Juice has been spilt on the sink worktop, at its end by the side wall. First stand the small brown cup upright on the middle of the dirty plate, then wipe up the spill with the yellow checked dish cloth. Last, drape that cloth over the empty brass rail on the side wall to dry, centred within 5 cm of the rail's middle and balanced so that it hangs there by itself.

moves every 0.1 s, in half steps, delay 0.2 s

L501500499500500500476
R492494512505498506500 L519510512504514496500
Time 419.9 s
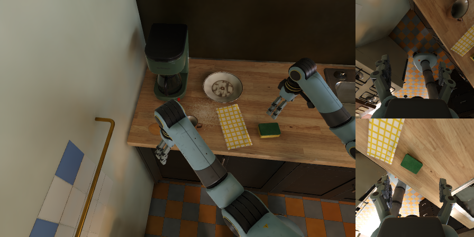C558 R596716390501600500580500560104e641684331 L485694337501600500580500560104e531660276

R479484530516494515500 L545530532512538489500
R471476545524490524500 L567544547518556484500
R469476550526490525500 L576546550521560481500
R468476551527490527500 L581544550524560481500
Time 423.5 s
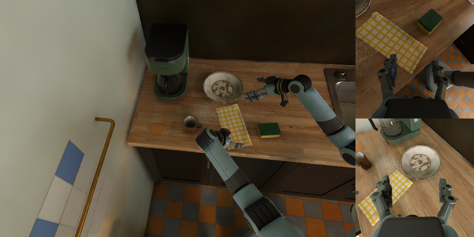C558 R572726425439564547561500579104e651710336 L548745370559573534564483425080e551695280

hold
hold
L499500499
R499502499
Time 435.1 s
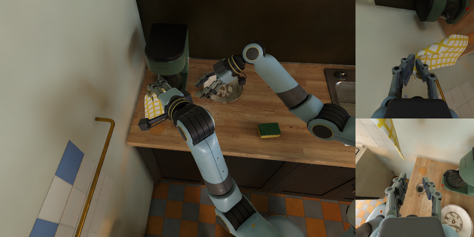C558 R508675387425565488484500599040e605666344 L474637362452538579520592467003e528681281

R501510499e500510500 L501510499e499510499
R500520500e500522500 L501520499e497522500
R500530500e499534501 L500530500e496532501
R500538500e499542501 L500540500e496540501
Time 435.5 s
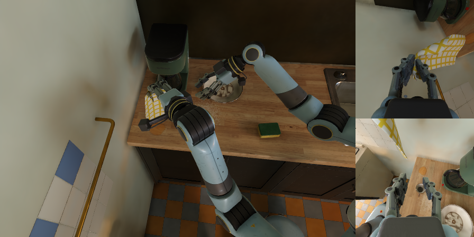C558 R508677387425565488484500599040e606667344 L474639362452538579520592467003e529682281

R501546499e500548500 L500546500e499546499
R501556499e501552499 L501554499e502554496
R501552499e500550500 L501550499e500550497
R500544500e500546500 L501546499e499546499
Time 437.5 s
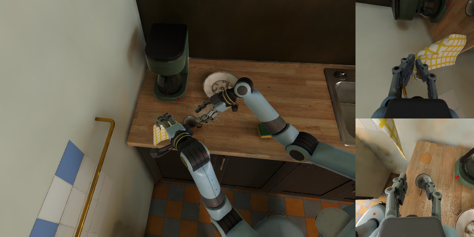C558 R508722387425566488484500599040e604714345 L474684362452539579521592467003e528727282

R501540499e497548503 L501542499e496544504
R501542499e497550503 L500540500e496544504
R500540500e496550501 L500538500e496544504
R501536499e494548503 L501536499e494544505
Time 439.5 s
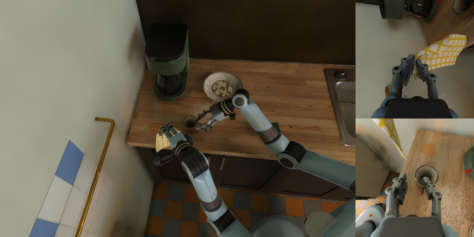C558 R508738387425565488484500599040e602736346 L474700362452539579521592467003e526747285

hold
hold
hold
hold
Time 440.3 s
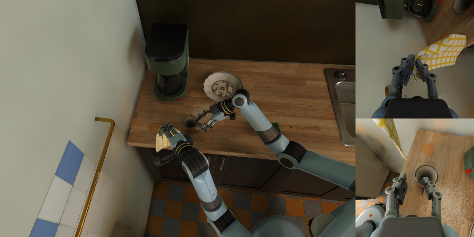C558 R508738387425565488484500599040e602736346 L474700362452539579521592467003e526747285

hold
hold
hold
hold
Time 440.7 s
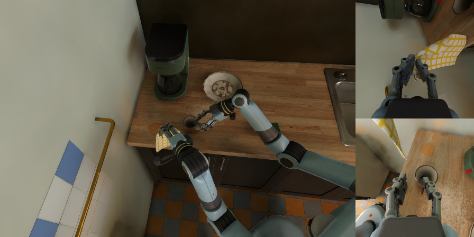C558 R508738387425565488484500599040e602736346 L474700362452539579521592467003e526747285

hold
hold
hold
hold
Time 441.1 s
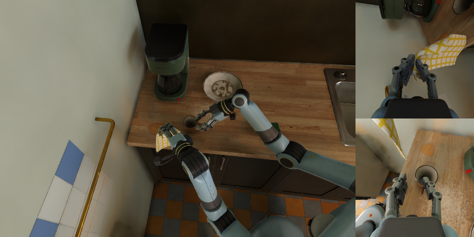C558 R508738387425565488484500599040e602736346 L474700362452539579521592467003e526747285

hold
hold
hold
R487512499500502500500
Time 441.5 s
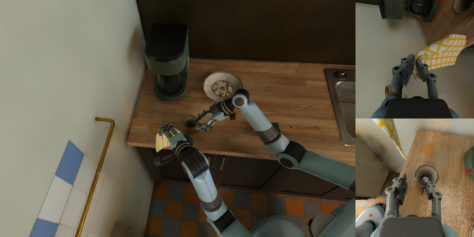C558 R508738387425565488484500599040e602736346 L474700362452539579521592467003e526747285

R473526499500504500500
R465534497500506500500
R468532499501506502500
R477530498503506501500
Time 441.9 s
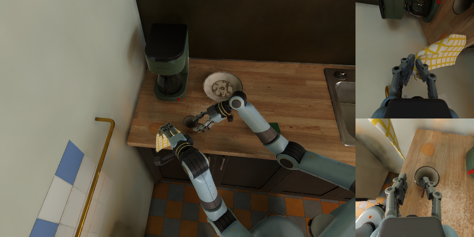C558 R504742387425566489485501599040e602736345 L474700362452539579521592467003e526747285

R484528498
R489526498500502500500
R493526500
R497516499
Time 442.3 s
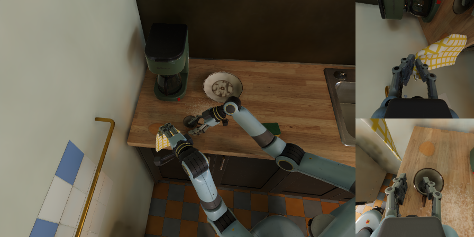C558 R500748387425565492489499599040e600736343 L474700362452539579521592467003e526747285

hold
hold
R502498499500500500460 L502498499
hold
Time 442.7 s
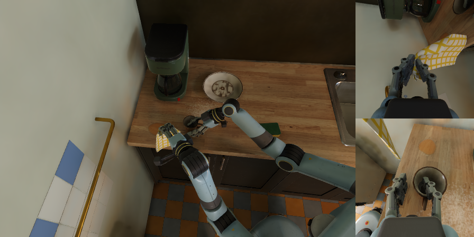C558 R499751387425565492489500599040e600736342 L474700362452539579521592467003e526747285

hold
hold
hold
hold
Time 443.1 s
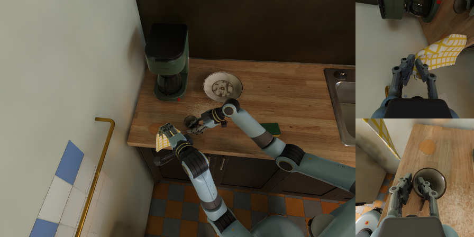C558 R499750387425565492489500599009e600736342 L474700362452539579521592467003e526747285

hold
hold
hold
hold
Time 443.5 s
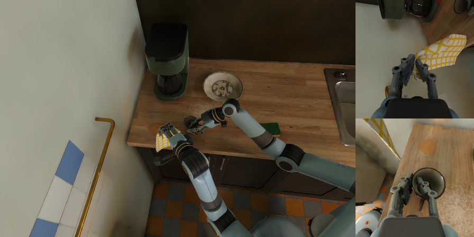C558 R499750386425565492489500599008e600736342 L474700362452539579521592467003e526747285

hold
hold
hold
hold
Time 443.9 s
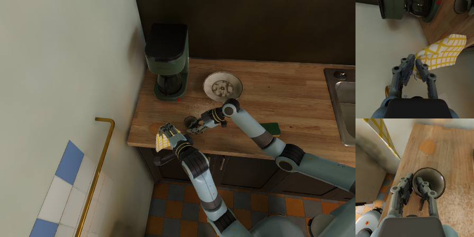C558 R499750386425565492489500599008e600736342 L474700362452539579521592467003e526747285

R503500501
hold
hold
hold
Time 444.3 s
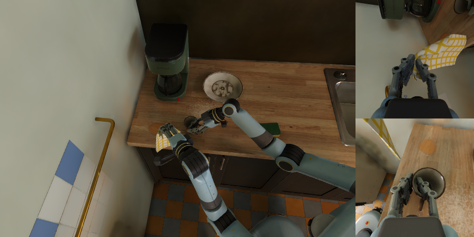C558 R499750387425565492489500599008e600736342 L474700362452539579521592467003e526747285

R501496502
R503476505500502500500
R508454512500506500500
R516446528500512500500
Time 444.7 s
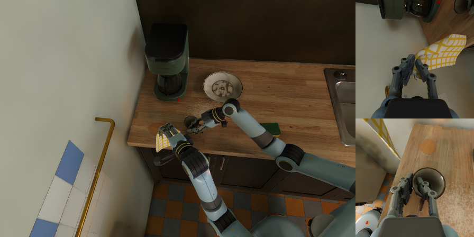C558 R499750387425566492489500599008e600736343 L474700362452539579521592467003e526747285

R525456543500520500500
R534472564501528502500
R542484575501534502500
R547492584500538500500
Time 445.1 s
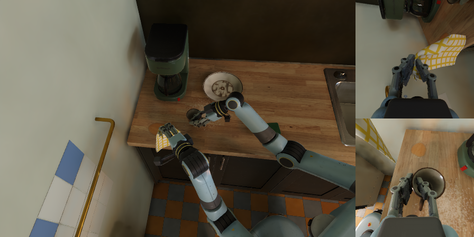C558 R503741393425566499499501600008e601734345 L474700362452539579521592467003e526747285

R549494587500540500500
R550494589502542499500
R553494590502540499500
R558496589502540499500
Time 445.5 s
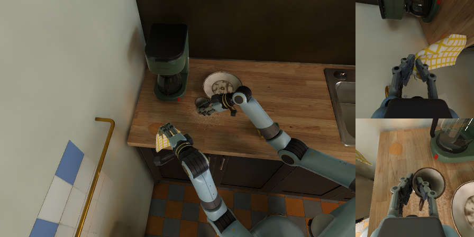C558 R512740411427566519525501597008e604736349 L474700362452539579521592467003e526747285

R561498591501540502500
R566500591501542502500
R566500591500540500500
R564502585502538499500
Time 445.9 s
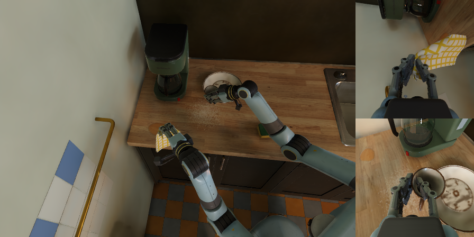C558 R523740429435566538551500586008e609736353 L474700362452539579521592467003e526747285

R560506578502534499500
R548516559502528499500
R535522544500520500500
R521528525500512500500
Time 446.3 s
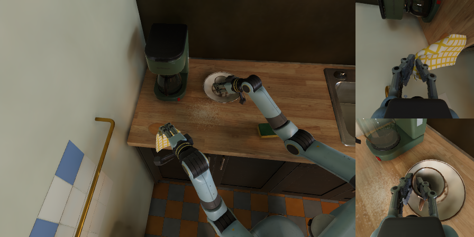C558 R536741446447566554571500570008e613734358 L474700362452539579521592467003e526747285

R511530514500506500500
R505524504
R502520499
hold
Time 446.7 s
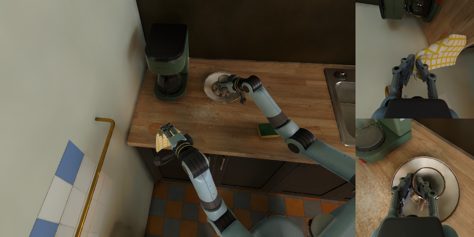C558 R540747451451566558576500565008e615734359 L474700362452539579521592467003e526747285

hold
hold
hold
hold
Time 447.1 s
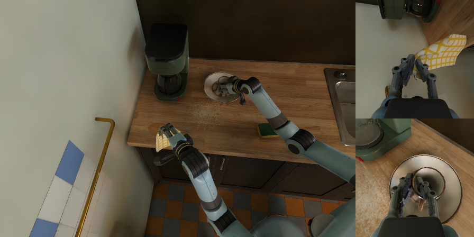C558 R540749451451566558576500565008e615736359 L474700362452539579521592467003e526747285

hold
hold
R501500497
R499502498500500500528
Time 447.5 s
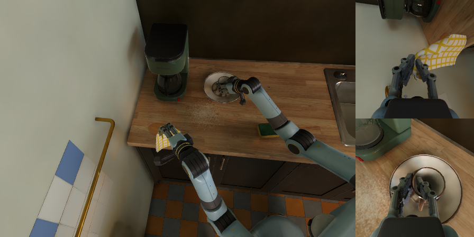C558 R540749451451566558576500565008e615736359 L474700362452539579521592467003e526747285

L502500496
L506504494
L512514490
L520526483503500501500
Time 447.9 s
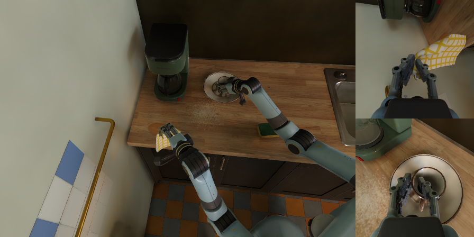C558 R540750451451566557576500565025e615736359 L474700362452539579521592467003e526747285

R502490499 L521542481
R502480499 L521556484
R502466499 L514570496
R503456498500500500540 L505578508501502502500
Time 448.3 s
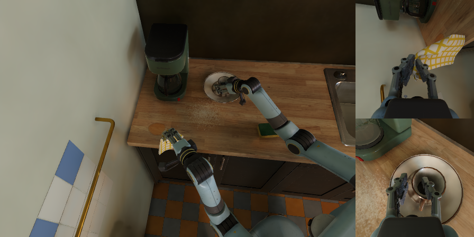C558 R540749451451566557576500565036e615736359 L478707359452538579520593468003e529753282

R511440498500500500540 L492582524
R517428496500500500540 L481584536
R527420497500500500540 L473584546
R534418494500500500540 L472582552
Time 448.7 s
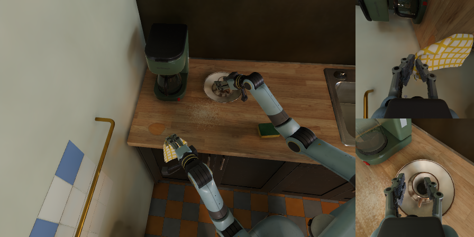C558 R541739451451566558576500565054e614732360 L478723361452537580520593468003e535763277

R544414495500500500530 L468578554
R549414495 L466572558
R552410495 L464566562
R548418493 L463558564
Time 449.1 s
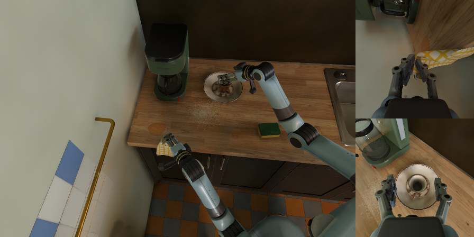C558 R548723450451566558576500565095e616728363 L471739372452537580520593468003e537766275

R533446495 L463550564
R513480499 L462540563
L462532563
L462522563
